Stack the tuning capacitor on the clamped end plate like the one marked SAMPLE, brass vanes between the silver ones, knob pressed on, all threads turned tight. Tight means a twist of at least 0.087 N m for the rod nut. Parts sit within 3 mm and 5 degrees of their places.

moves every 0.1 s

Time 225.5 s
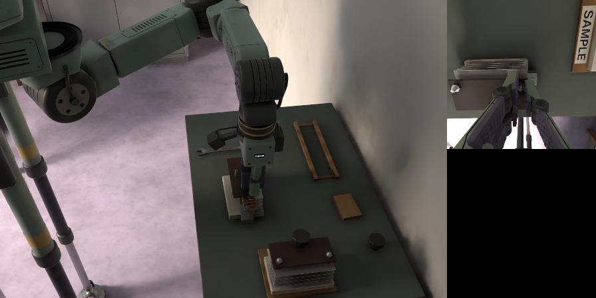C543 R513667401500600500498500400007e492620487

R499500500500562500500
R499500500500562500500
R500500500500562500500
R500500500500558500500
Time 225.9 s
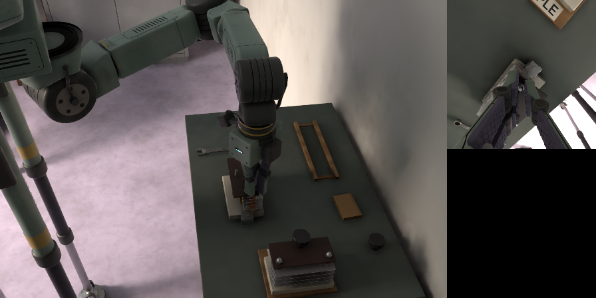C543 R513667401500600500422500437007e493622487

R500500500500538500500
hold
R500500500500502500500
R500500500500500500500
hold
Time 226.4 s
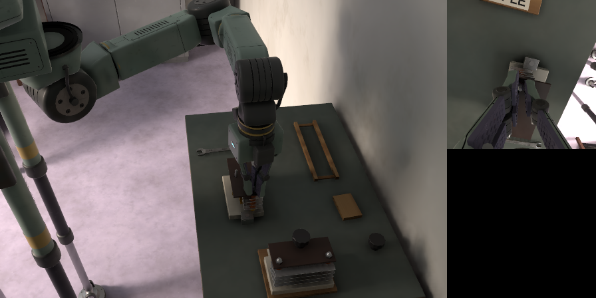C543 R512667401500600500406500467007e493624487

R500500500500496500509
R500500499500476500500
R500499499500454500500
R500499500500441500500
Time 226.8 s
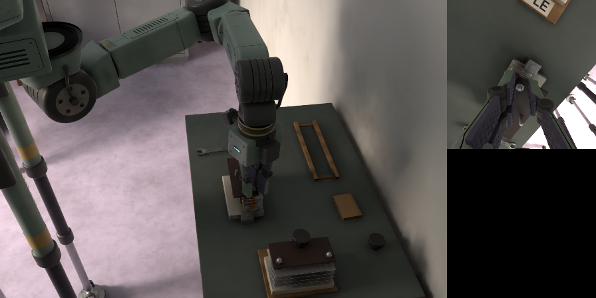C543 R512666401500600500428500430016e493622487

R501500500500438500500
R501500500500438500500
R501500500500439500500
R501499500500439500500
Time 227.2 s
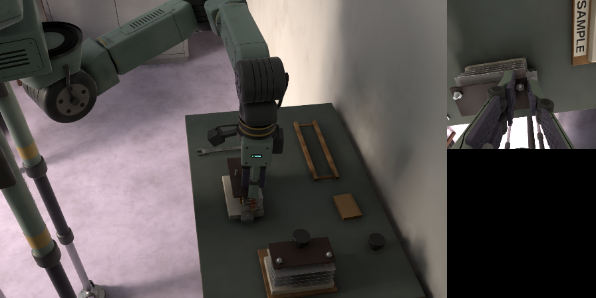C543 R513667401500600500507500400016e491615488

R501500500500438500500
R501500500500438500500
R500500501500437500500
R500499501500438500500
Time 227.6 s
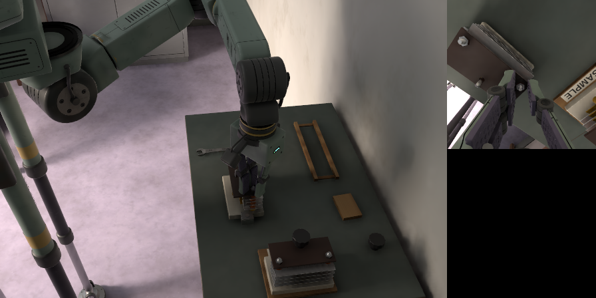C543 R513666401500600500581501442016e489607487

R501499501500439499500
R501500501500439500500e497495502
R500500501500439500500
R500501500500439500500e501505502
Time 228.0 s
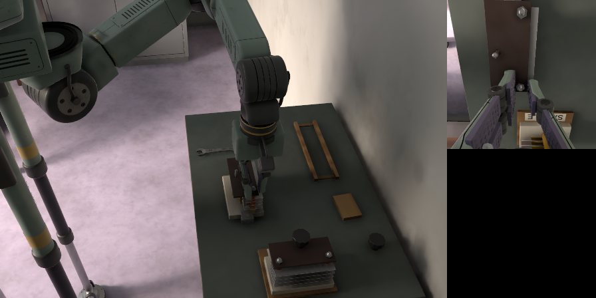C543 R513666401500600500597500524016e487603487

R500500500500438499500e499500502
R499500500500438500500e502508502
R499499501500437500500
R499500500500437500500e501503501
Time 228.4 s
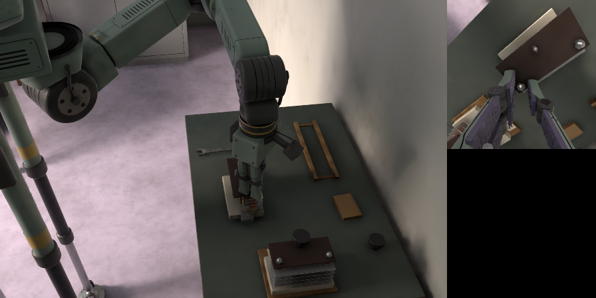C543 R513666401500600500543500590016e487604488

R500500501500438500500e499499501
R499500500500439500500e501502499
R499500500500438500500e500501500
R499500499500438500500e499497499
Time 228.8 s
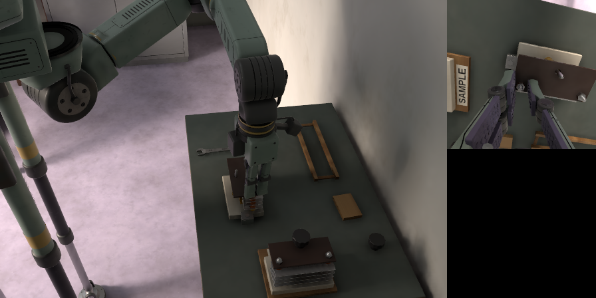C543 R513666401500600500459500591016e487604488

R500501500500442500491e501502500
R500500500500464500500
R500500499500490500500e503507500
R500501500500523500500
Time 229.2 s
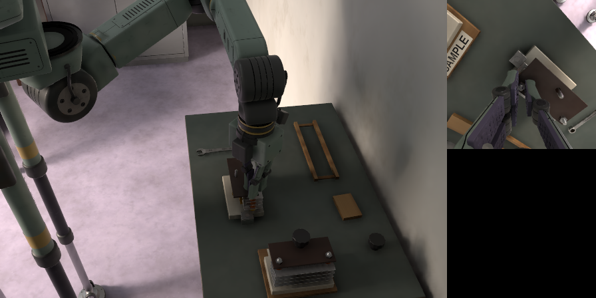C543 R513666401500600500428500569008e487604488

R500501500500547500500
R500501500500559500500
R501501500500562500500
R501501500500563500500e507522499
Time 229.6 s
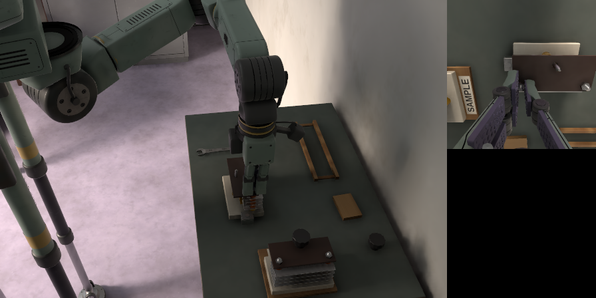C543 R513666401500600500500500600007e489611488

R501501500500564500500
R501501500500563500500
R501501499500562500500
R501501499500562500500e502505498
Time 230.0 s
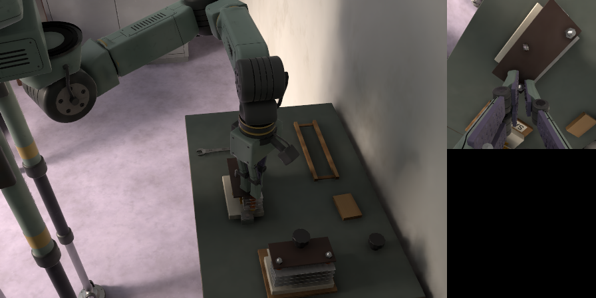C543 R513667401500600500577499564007e492618488

R501501499500563501500e500500501
R500501499500563501500
R500501499500563500500e500501501
R500501499499562500500e499498501
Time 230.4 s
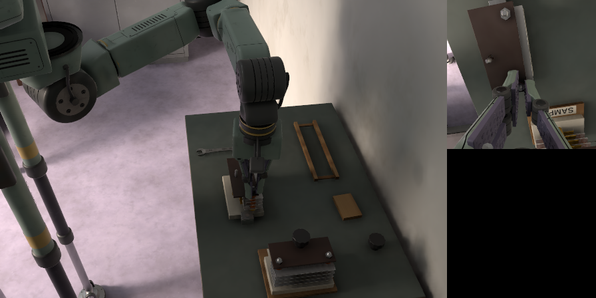C543 R513667401500600500598500482007e492619487

R500501499499563500500
R500501499500562500500e501503499
R500501499500561500500e500498499
R499501499500562500500
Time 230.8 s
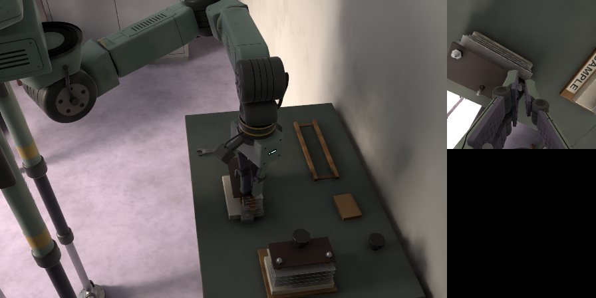C543 R513667401500600500550500413007e492619488

R499501499500563500500e501503499
R499501500500562500500e499496500
R499501500500561500500
R499501500500561500500
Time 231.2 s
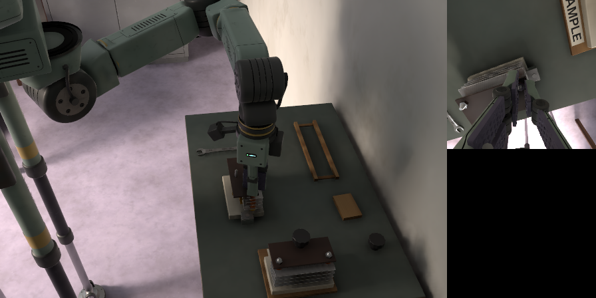C543 R513667401500600500465500406007e492619488

R499501500500562500500
R499501500500562500500
R500501500500559500500
R500500500500538500500
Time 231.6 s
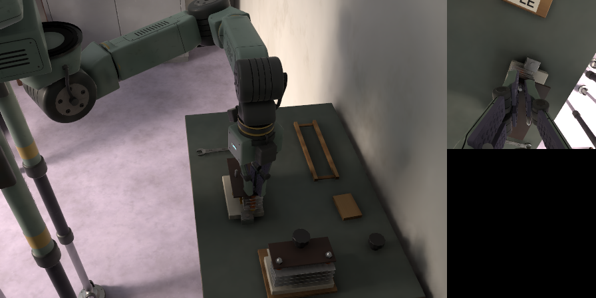C543 R512667401500600500408500462007e493625487

R500500500500515500500
hold
hold
R500500499500476500509
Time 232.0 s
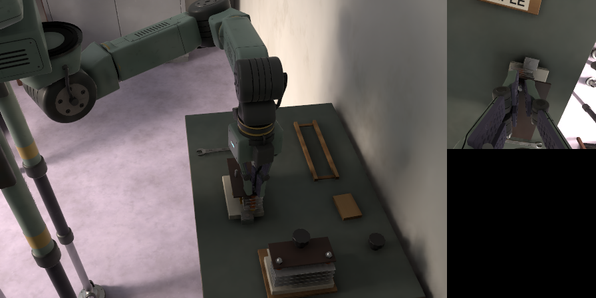C543 R512667401500600500406500465007e493625487

R500499499500451500500e495476502
R500499499500440500500e492465503
R501499500500438500500
R501500500500437500500
